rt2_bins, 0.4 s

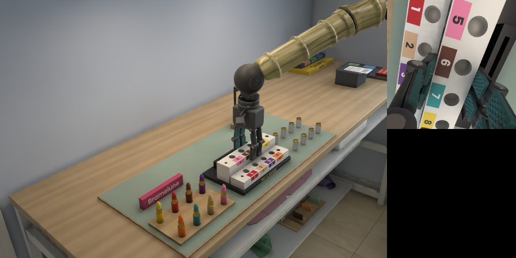R 677 -155 938, 0 0 -100, 100 0 0, 48. Base. Camera 82 685 1519, 63 -64 -44, -73 -68 -5

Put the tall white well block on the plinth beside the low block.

0 128 128 127 128 128 129 123 128 128 128
